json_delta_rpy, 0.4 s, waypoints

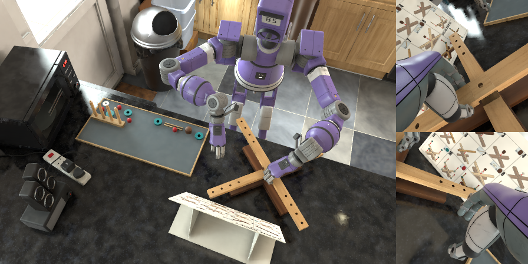R 538 -151 133, -1 0 -100, 98 18 0, 55, tips 15 12 124, 24 82 126, 6 82 126, -10 40 66. L 612 91 107, -5 -2 -100, -51 86 1, 30, tips 16 -23 124, 21 -68 125, 4 -68 125, -12 -67 122. Base. Camera 1288 -120 1345, -56 -9 -82, -18 98 1

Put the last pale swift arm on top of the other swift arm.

{"right": {"position": {"x": -0.1, "y": 0.0, "z": -0.1}, "thumb": {"thumb_x": -0.1, "thumb_y": -0.6, "thumb_z": 0.1}, "middle": {"middle_x": 0.0, "middle_y": -0.1, "middle_z": 0.0}, "ring": {"ring_x": 0.0, "ring_y": 0.0, "ring_z": 0.1}}, "left": {"position": {"x": -0.1, "y": -0.9, "z": -4.1}, "rotation": {"roll": 0.2, "pitch": -0.7, "yaw": -0.5}, "grip": 0.15, "thumb": {"thumb_x": 1.3, "thumb_y": -40.1, "thumb_z": -16.1}, "index": {"index_x": -1.1, "index_y": 21.0, "index_z": -7.8}, "middle": {"middle_x": 0.5, "middle_y": 10.6, "middle_z": -4.2}, "ring": {"ring_x": 0.3, "ring_y": 6.5, "ring_z": -1.8}}, "base": {"forward": 0.0, "left": -0.2, "turn_left": 0.0}}
